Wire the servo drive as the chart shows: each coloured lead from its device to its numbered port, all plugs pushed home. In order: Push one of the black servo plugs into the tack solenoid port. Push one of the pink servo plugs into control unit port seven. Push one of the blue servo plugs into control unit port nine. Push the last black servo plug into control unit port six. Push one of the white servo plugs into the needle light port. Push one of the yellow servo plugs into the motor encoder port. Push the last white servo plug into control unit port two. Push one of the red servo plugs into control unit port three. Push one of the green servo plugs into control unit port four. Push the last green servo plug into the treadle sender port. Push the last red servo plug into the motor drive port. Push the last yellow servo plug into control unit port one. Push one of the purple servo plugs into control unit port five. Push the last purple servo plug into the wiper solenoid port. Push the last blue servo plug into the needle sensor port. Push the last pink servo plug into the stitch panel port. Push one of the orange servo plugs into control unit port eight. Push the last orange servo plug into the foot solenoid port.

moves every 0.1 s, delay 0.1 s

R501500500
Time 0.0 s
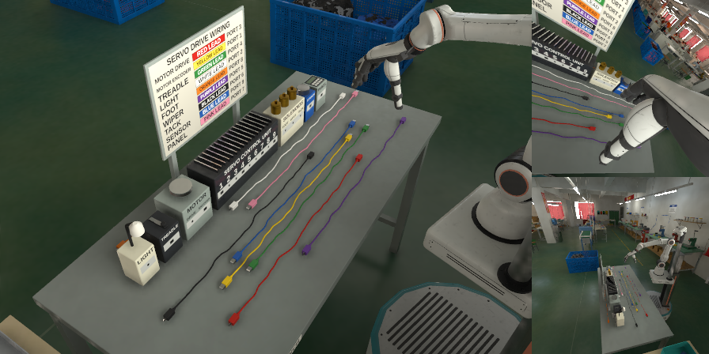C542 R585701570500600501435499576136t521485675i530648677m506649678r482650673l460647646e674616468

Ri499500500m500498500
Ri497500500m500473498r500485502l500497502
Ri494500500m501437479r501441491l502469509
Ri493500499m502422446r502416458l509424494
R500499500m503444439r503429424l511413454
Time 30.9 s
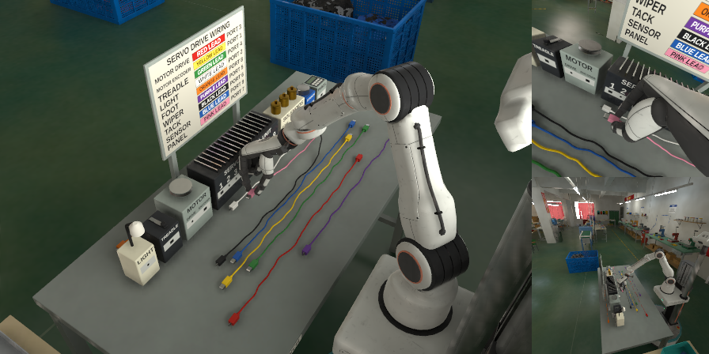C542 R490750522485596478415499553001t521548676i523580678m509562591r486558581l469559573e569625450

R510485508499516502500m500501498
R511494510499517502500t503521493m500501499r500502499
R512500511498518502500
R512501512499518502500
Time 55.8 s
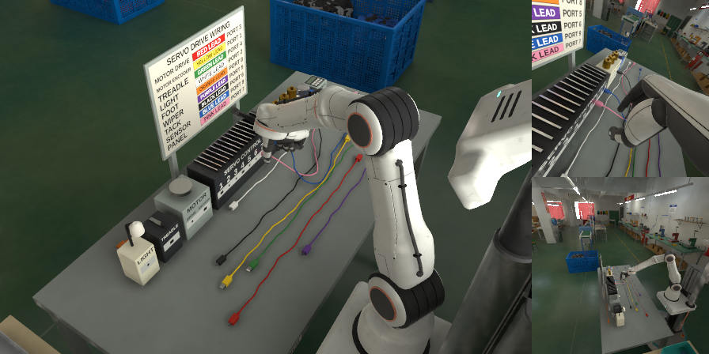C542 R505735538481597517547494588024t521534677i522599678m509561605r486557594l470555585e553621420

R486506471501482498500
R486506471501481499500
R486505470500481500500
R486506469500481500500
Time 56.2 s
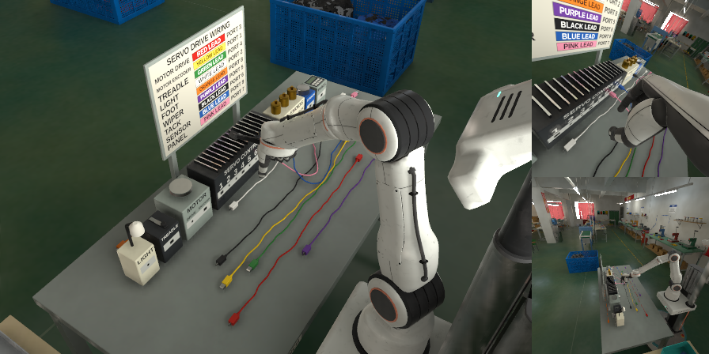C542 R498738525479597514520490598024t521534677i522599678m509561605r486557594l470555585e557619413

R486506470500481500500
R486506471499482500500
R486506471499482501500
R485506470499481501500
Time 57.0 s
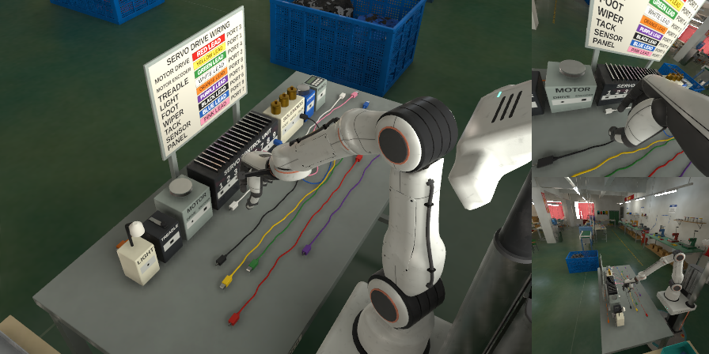C542 R486743500477597500467492594024t521534677i522599678m509561605r486557594l470555585e561617406

R485506472497482501500
R485506473496482501500
R485506472496481500500
R485506473496481499500
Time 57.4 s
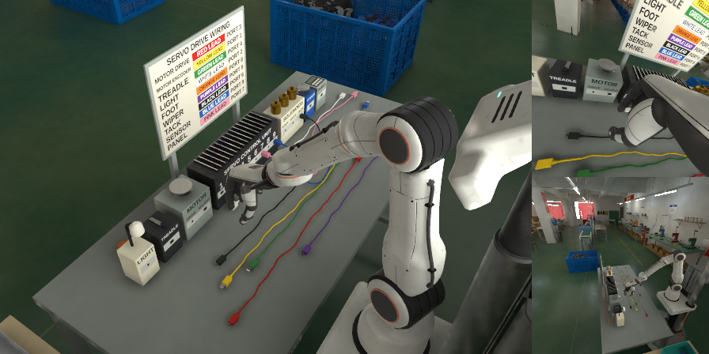C542 R479746487478597491443495582024t521534677i522599678m509561605r486557594l470555585e561617406

R486508475496482499500
R488517478496484500500
R490524483497487500500
R493524489498492500500
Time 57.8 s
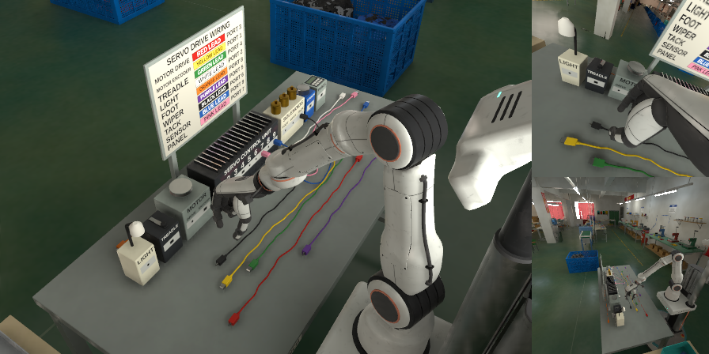C542 R473752474485597481422500562024t521534677i522599678m509561605r486557594l470555585e555619413

R497518495499497501500
R500510499499499501500
hold
hold
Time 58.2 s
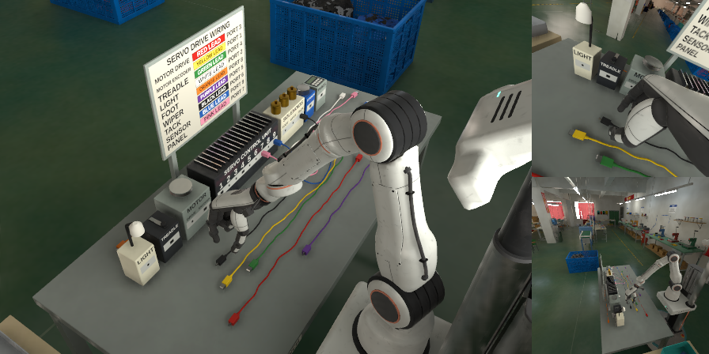C542 R472759472486597478418501557024t521534677i522599678m509561605r486557594l470555585e552620417

hold
R498506496t500505500i500494500
R495512492500500501500
R495515490t500505500i500493500
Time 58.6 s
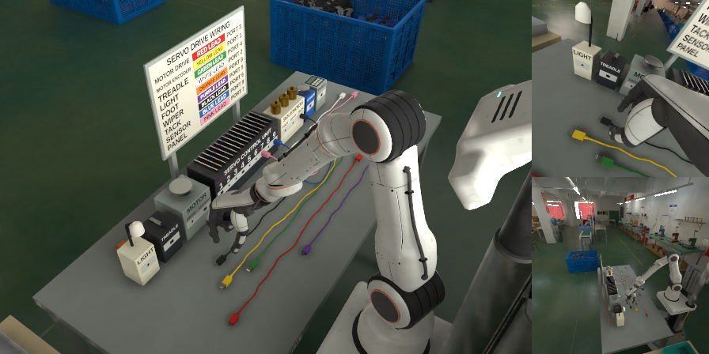C542 R471761470486597478418501557021t521537677i522596679m509561605r486557594l470555585e550621418

R497512493t500504500i500493500
R499512495t500504500i500493500
R500511498t500504500i500493499
R500508500t500504500i501493499
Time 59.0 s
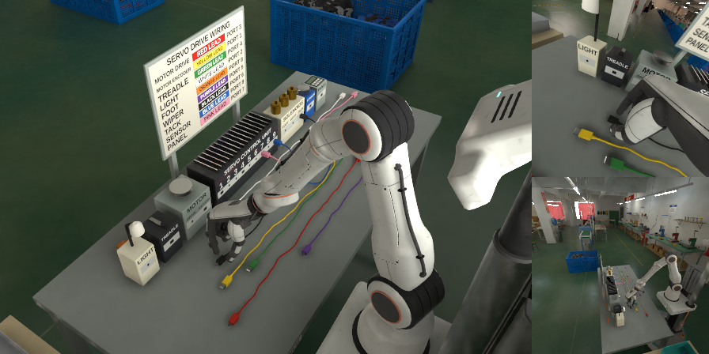C542 R470767468486596478418501557011t522542677i522588679m509561605r486557594l470555585e547623421

R500504500t500504500i501494500
R501502500t499504500i500496500
R501503500t500504500i500496500
Rt500505500i500499500
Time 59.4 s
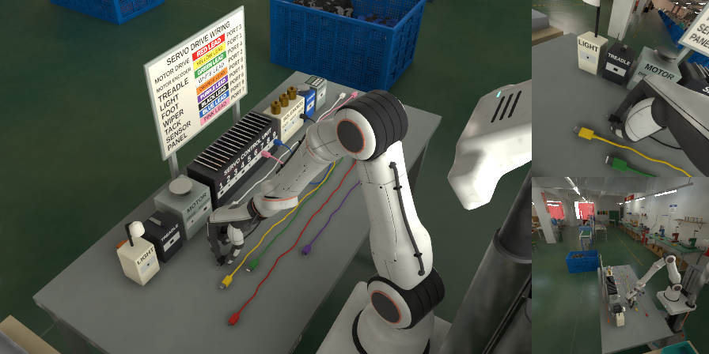C542 R469769468485596478418501557004t522546677i523582678m509561605r486557594l470555585e546623422

Rt500505499i501495499r500500499l500500499
Rt500513496i502488496m500500496r500501496l500501497
Rt500520493i503480492r500500496l501500496
Rt500521493i503480492m500500495r500500496l501501496
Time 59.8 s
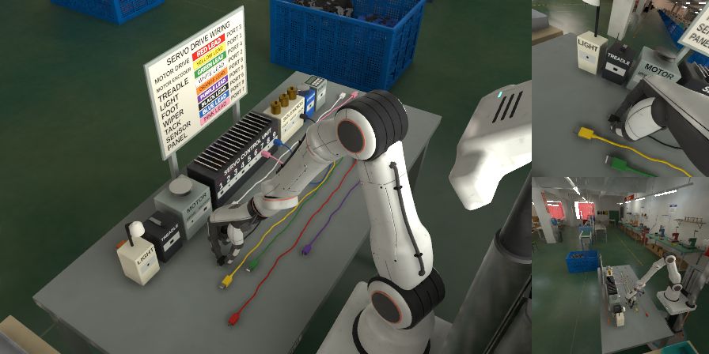C542 R470769468486596478418501557003t522547677i523580678m509561604r486557593l470556584e546623422

Rt501522493i504480492m500500495r500500496l501501496
R500500499r500500496
R500497500i503480493m500500496r500501496l501501497
R500491500m500500496r500501496l500501497
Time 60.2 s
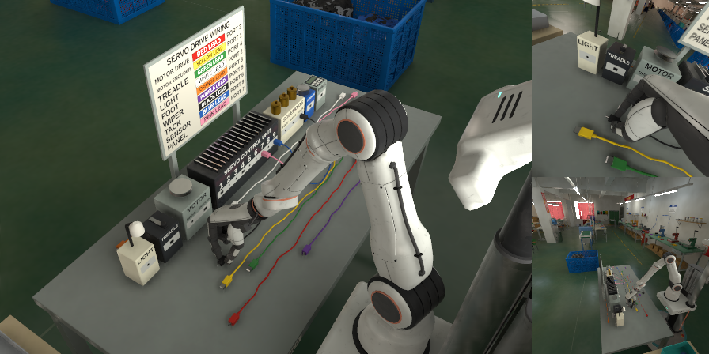C542 R470769468486596478418501558001t522548676i525579678m509562598r486557587l470557579e546623422

R501483501500500501500t502515496i501486495m500500496r500501496l500501497
R502475502500501501500t502509498i501491497m500500496r500501496l500501497
R503472505500503500500m500500496r500501496l500501497
R505473514501508500500t502512497i501490497m500501496
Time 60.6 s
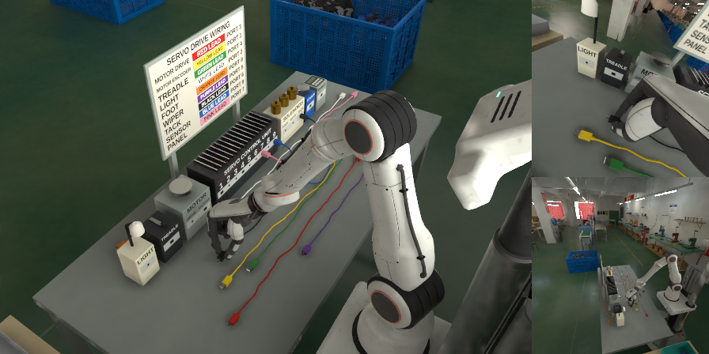C542 R470762468484596478419500558002t521547677i523579678m509562593r486558583l470558575e550621418

R508477523502512499500t502514496i502488496r499502498l500501498
R511486529502515499500t502516495i502486495m500502498
R512493533502517500500t503518495i503483494r499502499
R513498534502518500500t503520494i503481493
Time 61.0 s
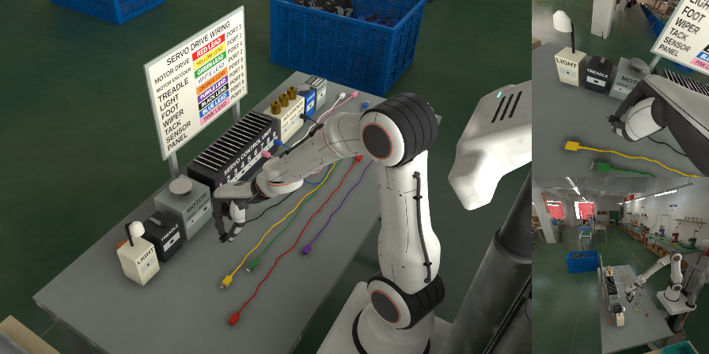C542 R472753478482597483430499571002t521548677i523580678m509563590r486560580l469560572e556619412

R513498535502518499500t503521493i504479492
R513497535502518499500r500501500
R513497536502519499500t503521493
R513497535502518499500
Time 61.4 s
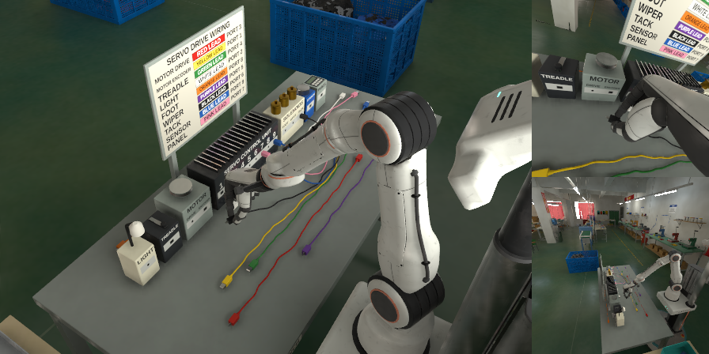C542 R477752494478597490451498587002t521549676i524580678m509564589r486560579l469560572e555619414

R513496536502518499500
R514495537502519499500
R515495535501519499500
R516495535501519499500
